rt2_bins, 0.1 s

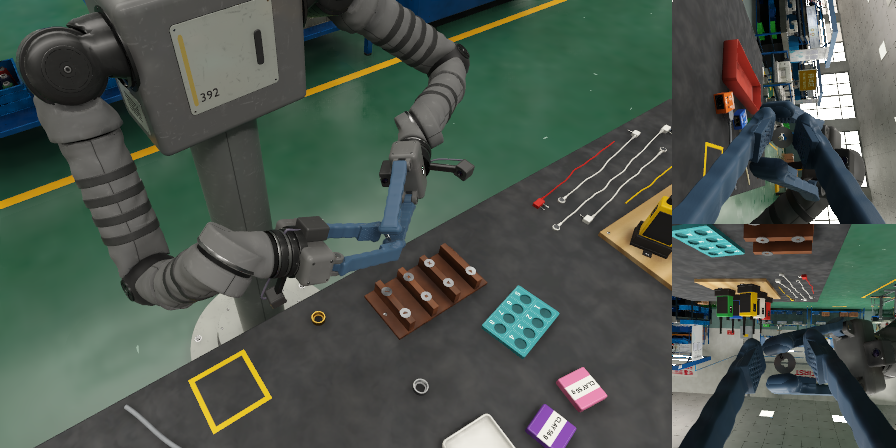R 482 21 1037, 18 91 -37, -98 12 -18, 36. L 483 40 1045, 60 -80 -3, -19 -19 96, 18. Camera 798 -317 1600, -52 41 -75, 61 79 0

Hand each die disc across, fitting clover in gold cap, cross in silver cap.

0 128 128 128 128 128 127 226 128 128 128 128 128 128 227
